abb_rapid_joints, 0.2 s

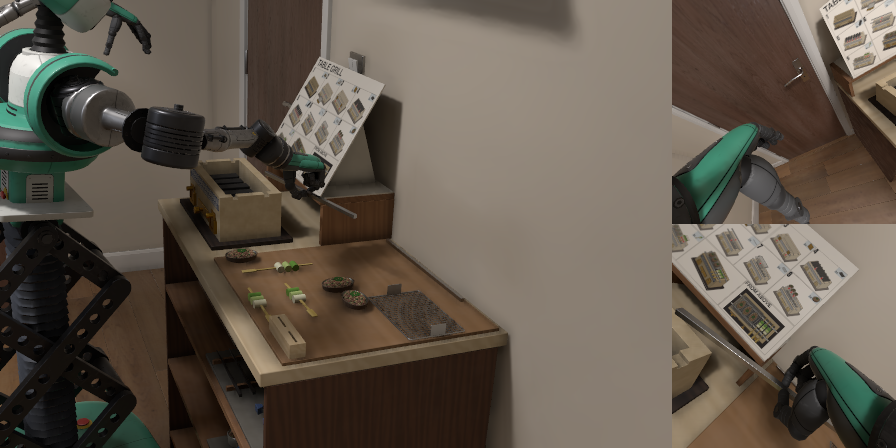R joints 108 82 -116 125 36 -41 63, 513 -276 968, 29 2 -96, 95 12 29, 0, tips 18 37 105, 19 54 108, 7 45 63, -10 43 56, -22 42 51. L joints 78 111 -45 108 104 -78 3, 364 497 1189, 0 0 -100, -100 0 0, 96, tips 15 12 123, 21 -106 124, 4 -106 125, -13 -107 122, -28 -104 102. Torso joints 274. Base. Camera -364 -1726 1525, 51 79 -34, 84 -53 5
T_ROB_R: MoveAbsJ [108.1,81.7,-116.0,124.9,36.3,-41.0,62.5], vmax, fine, tool0;
T_ROB_R: g_MoveTo 0.0;
T_ROB_R: Set_thumb [17.8,36.8,105.3];
T_ROB_R: Set_index [19.0,54.3,107.9];
T_ROB_R: Set_middle [6.7,45.4,62.6];
T_ROB_R: Set_ring [-10.0,42.9,55.8];
T_ROB_R: Set_little [-22.0,41.9,50.6];
T_ROB_L: MoveAbsJ [77.9,110.6,-45.0,108.1,103.8,-77.9,3.2], vmax, fine, tool0;
T_ROB_L: g_MoveTo 96.0;
T_ROB_L: Set_thumb [15.1,12.0,123.1];
T_ROB_L: Set_index [21.1,-105.7,124.2];
T_ROB_L: Set_middle [4.0,-106.2,125.3];
T_ROB_L: Set_ring [-12.5,-106.9,121.5];
T_ROB_L: Set_little [-28.1,-104.4,102.2];
Set_torso [273.6];
Set_base [0.0,0.0,0.0];

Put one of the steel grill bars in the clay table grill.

T_ROB_R: MoveAbsJ [108.9,70.2,-117.9,128.8,24.9,-52.5,82.1], vmax, fine, tool0;
T_ROB_R: g_MoveTo 0.1;
T_ROB_R: Set_thumb [20.3,54.8,94.2];
T_ROB_R: Set_index [22.9,36.7,95.2];
T_ROB_R: Set_middle [6.7,45.0,63.0];
T_ROB_R: Set_ring [-10.1,43.1,55.7];
T_ROB_R: Set_little [-21.5,41.5,51.0];
T_ROB_L: MoveAbsJ [78.0,110.6,-44.8,107.9,103.9,-78.1,3.1], vmax, fine, tool0;
Set_torso [272.2];
Set_base [-0.1,0.0,0.0];
